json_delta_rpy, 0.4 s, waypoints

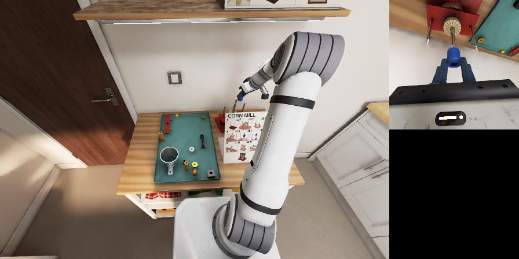R 683 -148 1126, 41 22 -89, -47 88 0, 25. Base. Head -2 50. Camera 1 147 1638, 65 -2 -76, -4 -100 0

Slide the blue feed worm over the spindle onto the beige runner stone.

{"arm": {"position": {"x": 23.4, "y": 11.7, "z": -3.2}, "rotation": {"roll": 0.1, "pitch": 0.0, "yaw": -0.5}, "grip": 0.00}}
